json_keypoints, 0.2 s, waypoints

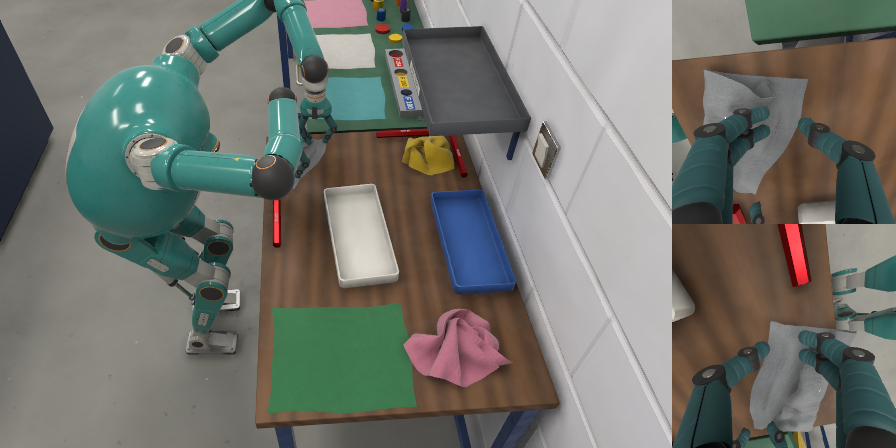R 382 -88 44, -1 -1 -100, -98 21 0, 32, tips 0 -25 145, 12 24 147, -12 24 146. L 467 63 43, -1 1 -100, 99 -13 -1, 31, tips 0 24 145, 12 -24 147, -12 -23 147. Base. Camera 460 -1210 1045, 3 68 -74, 100 -6 -1
{"right": {"points": [383.1, -86.9, 164.4, 407.7, -93.2, 44.3, 357.2, -82.4, 44.5], "thumb": [0.0, -24.7, 145.3], "index": [11.5, 23.8, 146.5], "middle": [-11.5, 24.2, 146.3]}, "left": {"points": [467.6, 61.7, 163.1, 492.0, 59.1, 42.9, 441.6, 65.9, 43.3], "thumb": [0.0, 24.4, 145.4], "index": [11.5, -23.9, 146.9], "middle": [-11.5, -23.2, 146.9]}, "base": [0.0, 0.0, 0.000]}

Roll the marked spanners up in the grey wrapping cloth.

{"right": {"points": [384.9, -84.9, 161.4, 406.5, -97.3, 41.2, 361.6, -72.9, 41.5], "thumb": [0.0, -24.5, 145.4], "index": [11.5, 22.9, 146.1], "middle": [-11.5, 23.8, 146.1]}, "left": {"points": [469.8, 64.8, 160.3, 494.7, 68.7, 40.1, 442.9, 62.1, 40.5], "thumb": [0.0, 25.6, 145.8], "index": [11.5, -24.9, 147.1], "middle": [-11.5, -24.1, 147.2]}, "base": [-0.4, 0.6, 0.000]}
